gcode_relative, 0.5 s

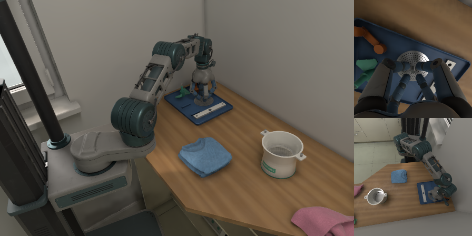R 617 289 34, 0 0 -100, -22 -98 0, 27, tips 0 -23 158, 23 0 158, 0 23 157, -23 0 158. Base. Camera 129 -781 793, 24 76 -60, 93 -36 -8

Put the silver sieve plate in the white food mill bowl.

G91 G1 X0.2 Y-0.1 Z-6.2 A0.0 B0.0 C0.0 S25.4
M100 (thumb) 0.0 2.7 -0.2
M100 (index) -2.4 0.0 -0.3
M100 (middle) 0.0 -2.6 -0.2
M100 (ring) 2.4 0.0 -0.3
